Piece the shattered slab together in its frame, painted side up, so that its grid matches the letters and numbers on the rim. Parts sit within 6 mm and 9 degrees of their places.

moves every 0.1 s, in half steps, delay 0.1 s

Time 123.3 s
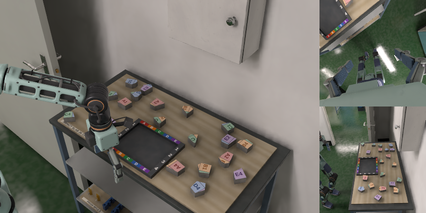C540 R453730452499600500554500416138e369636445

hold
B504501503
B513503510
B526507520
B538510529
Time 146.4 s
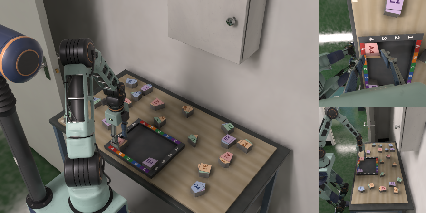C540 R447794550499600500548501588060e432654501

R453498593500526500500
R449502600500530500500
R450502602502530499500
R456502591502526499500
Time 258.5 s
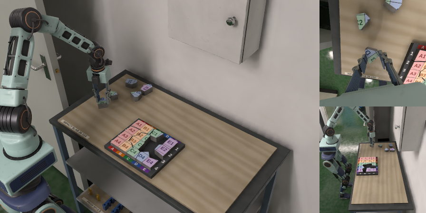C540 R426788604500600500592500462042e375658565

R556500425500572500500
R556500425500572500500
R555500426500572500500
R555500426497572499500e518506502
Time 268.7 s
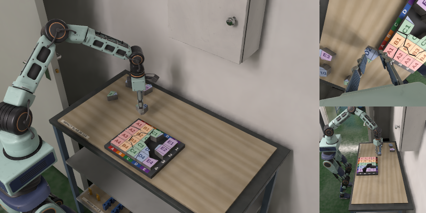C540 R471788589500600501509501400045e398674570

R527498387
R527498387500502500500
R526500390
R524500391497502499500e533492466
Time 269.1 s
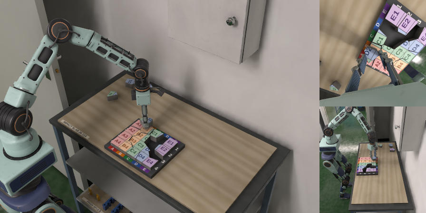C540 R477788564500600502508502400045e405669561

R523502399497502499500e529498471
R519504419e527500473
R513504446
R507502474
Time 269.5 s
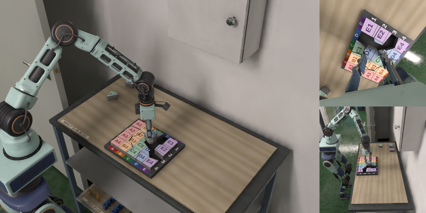C540 R482789544500600501507501400045e411668555

R502502492
hold
hold
hold
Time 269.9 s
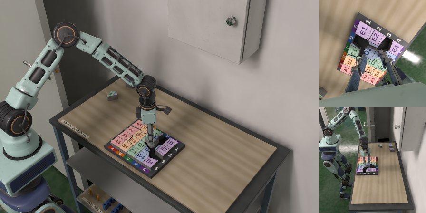C540 R482789542500600501507501400045e412668554

R500502500
R500508500
R498516501498500501500
R499520503493500500500
R500522507487500499500
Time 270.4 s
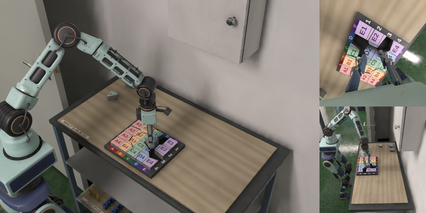C540 R482792542500600499507499400045e412671556

R498524508482500498500
R498524504483500499500
R497520502487500499500
R497514499
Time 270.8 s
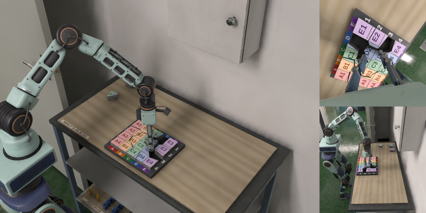C540 R482797543500599487507487401045e411677564

R497508499500500500510
R500502500500500500509
hold
hold
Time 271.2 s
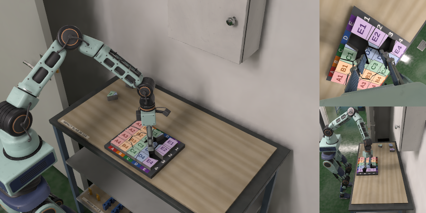C540 R482799543501599486507486401054e411678564

R499502498
R500500493
R501500490
R501498490
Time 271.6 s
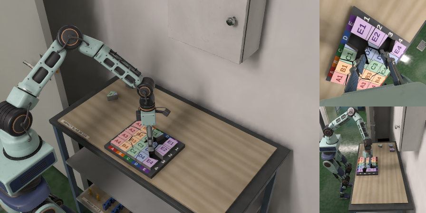C540 R482799542501599486507486401054e411677564

R500498493
hold
hold
hold
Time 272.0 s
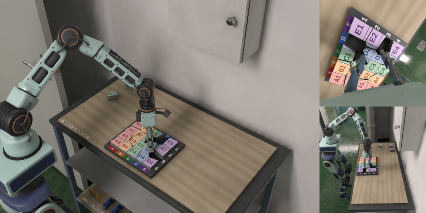C540 R482798541501599486507486401054e411677563

R500484500
R499470506
R493472529502498499500
R486486555503494498523
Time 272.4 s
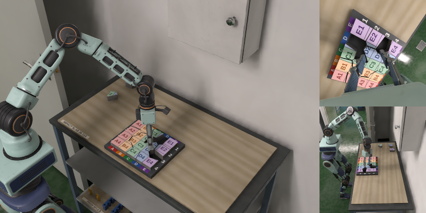C540 R481794544502599486508486401054e409674563

R479494588504490495500e458496530
R474498610503488493500
R471502620503486493500
R470502622506486494500
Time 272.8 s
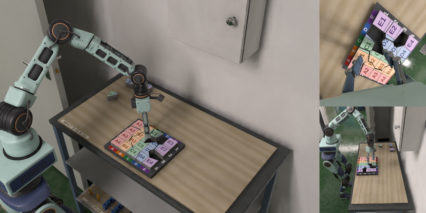C540 R476793566507599489516488402077e398674570

R471500620506486494500
R469500621506486494500
R469500618507486493500e459514529
R469500621508486495500
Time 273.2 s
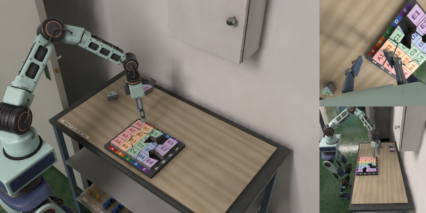C540 R469793592513599494526491404077e389676577

R469500621507486496500
R472500621507486496500
R472500621508486495500
R471500620507486493500
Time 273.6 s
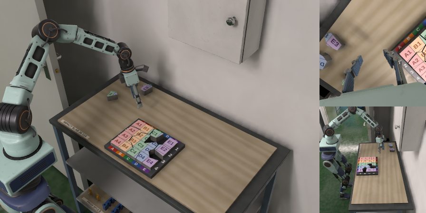C540 R462793619517599500535494407077e383682582

R469500618507486493500e476538525
R471500620508486495500e485542524
R472500618509486496500e491546523
R473500616509486496500e499548520
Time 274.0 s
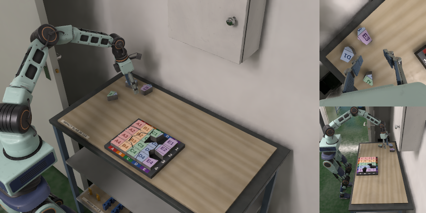C540 R456793645520598507545497411077e379691588

R473500606507488496500
R480500587507490496500
R488500558
R496500527504496499500
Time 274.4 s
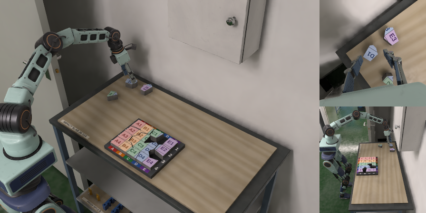C540 R451793664522597512551499414077e381702591

R499500510
hold
hold
hold
R502508499
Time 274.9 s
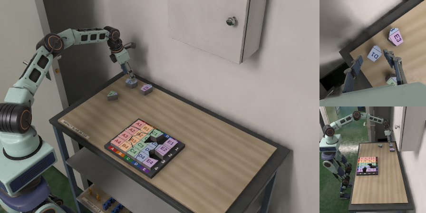C540 R451793665522597514552500414077e381702591

R503520498
R503528498
R502528499
R500522500
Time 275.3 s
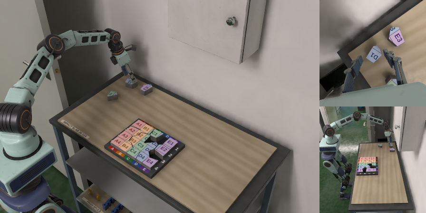C540 R451798665522597514552500414077e382704591

R500514500500500500478
R501506502
R500504500
R500502500
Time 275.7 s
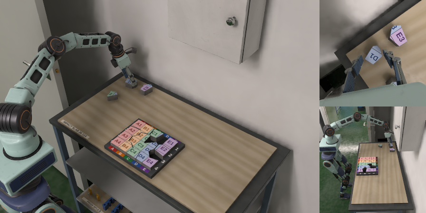C540 R451801665522597513552500414063e382706591

hold
hold
R500490500500500500492
R500476500
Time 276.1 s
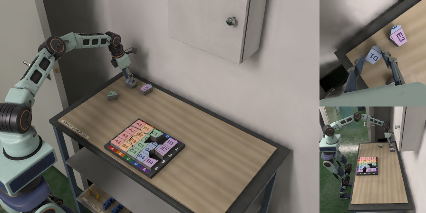C540 R451801665522597513552500414061e382705591

R501452497500502500500
R502438489500506500500
R515448464500518500500
R526472433500534500500
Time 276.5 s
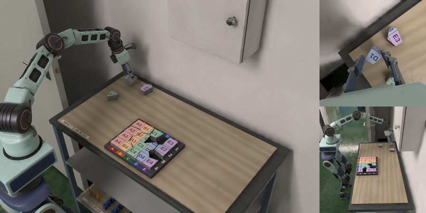C540 R452790663523597513548501412061e381698590

R534490406500548500500e478466495
R542494389500556500500e478474495
R545498382497560499500e488480493
R545500382497560499500e499486496
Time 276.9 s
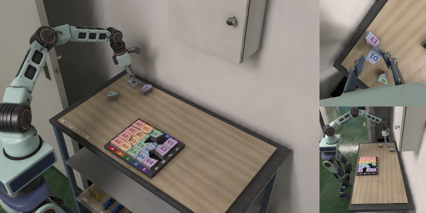C540 R460788642526597504513501401061e377691588

R546500384498560501500e507492496
R545500382500560500500
R547500381499560498500
R547498381497560499500
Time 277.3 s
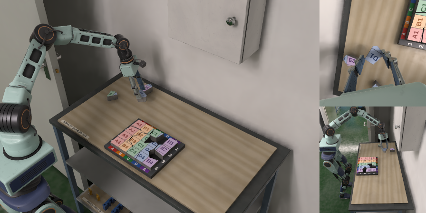C540 R470788616525597492467501406061e379689587

R546500384498560501500
R547500386500558500500
R547500381500560500500e545516492
R547498381500560500500
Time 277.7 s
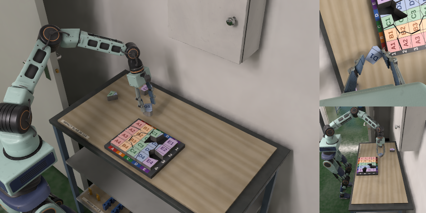C540 R481788590519597482429501430061e389691585

R548500383499558498500
R548500383497558499500
R543502393498552501500
R536504412500544500500e557524477
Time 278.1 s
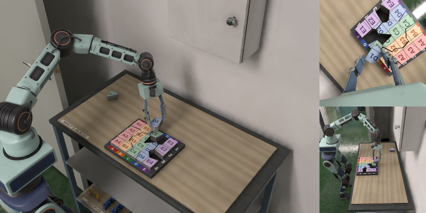C540 R491788564509596475405500468061e403695580

R522504443499528498500
R512502471499514498500
R503500491
hold
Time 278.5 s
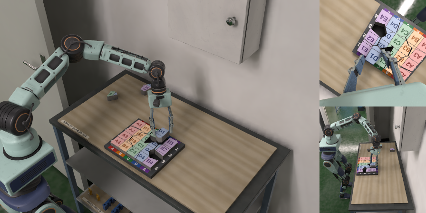C540 R495789553504596474401501486061e408697577

hold
R498498501500500500500
hold
hold
hold
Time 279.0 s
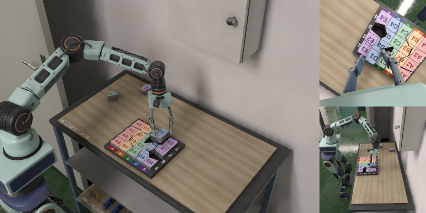C540 R495789553504596474401501486061e408697578

hold
R499502498
R499506498498502501500
R500508500
R500510500500500500500
R499510498501500497500
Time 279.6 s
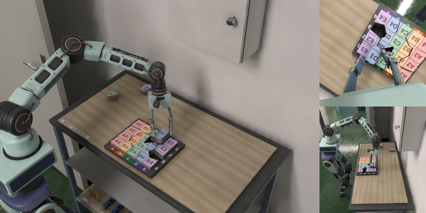C540 R495791553504596473401500487061e409698578

R497510499
R498510501501500497500
R500510500
R497510499501500497500
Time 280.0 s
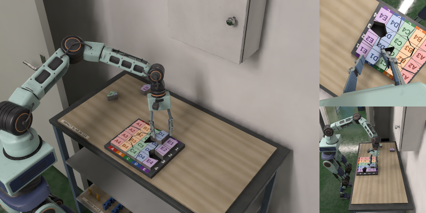C540 R495793553506596474401502487061e408699578

R497510499499500496500
R498510501500500493500
R498510501502500492500
R497510502501500490500
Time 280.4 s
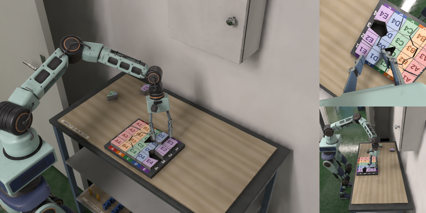C540 R495796553510596474401506487061e405699580

R497508502501500490500
R497508502500500493500
R497506499
R499504498502500499510
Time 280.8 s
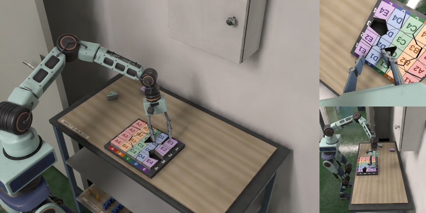C540 R494798553516595475402513487061e402699582

R499502498500500500509
R500500500500500500500
hold
R503500501
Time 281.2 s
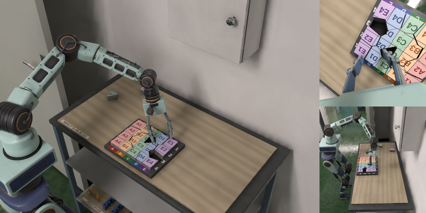C540 R494798553516596475402513487070e402698582

R507500500
R510500501
R507500500
R506498501
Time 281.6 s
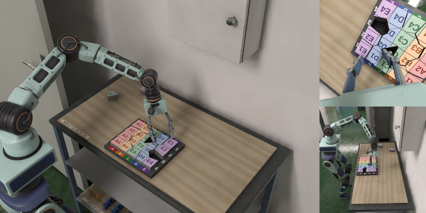C540 R495798553516596475402513487070e403699581

hold
hold
hold
R500486500
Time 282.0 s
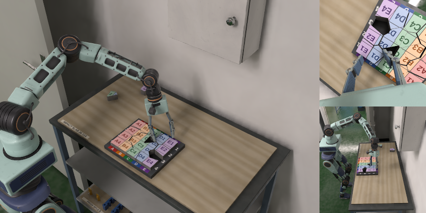C540 R496798554516596475402513487070e404699581

R498472504500498500500
R483476521501488502500
R465488542504474502486e461470509
R447496568505460504500e446464512
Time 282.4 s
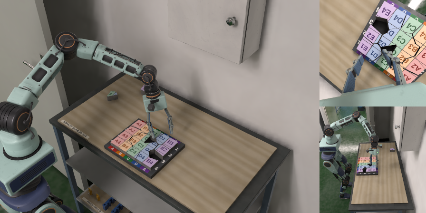C540 R492794558517596478403512478069e399694582

R433498584506452506500e439456509
R428500590504448507500
R427500593505446508500
R429500592504446509500
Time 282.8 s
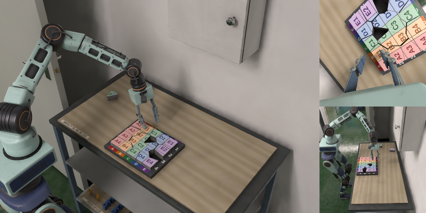C540 R477794578519598490419510443056e386684583

R429500592504446509500
R429500592504448509500e465478497
R429500592502448511500
R427500593499446510500
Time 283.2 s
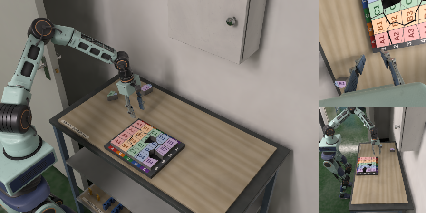C540 R461794598515599498448506415056e378679582

R428500595499446510500
R430500594499446510500
R430500594499446510500
R430500594498446508500e484516513
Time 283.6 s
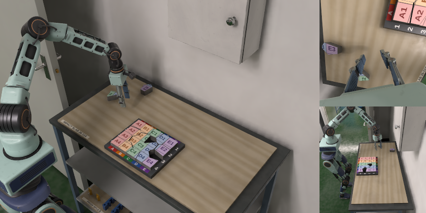C540 R445794618507600502487503401056e374678582

R428502595497448509500
R436502585497454509500
R449500569497460507500
R466500546499474503500
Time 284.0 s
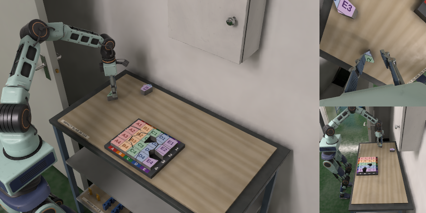C540 R431794637501600500522500403056e371683585

R481502522499488503500
R494500509501494502500
hold
hold
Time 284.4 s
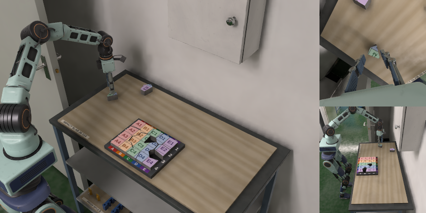C540 R429794640500600500529500404056e371685586

hold
hold
hold
R502500499
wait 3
